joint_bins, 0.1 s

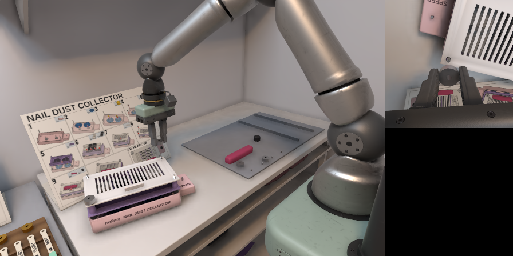R joints -2 29 30 101 -17 54 -143, 504 216 159, 0 0 -100, -4 100 0, 26. Torso joints 497. Base. Camera -107 587 492, 71 -59 -39, -66 -75 -5

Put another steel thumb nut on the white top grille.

127 130 127 130 126 124 129 0 128 128 128 128
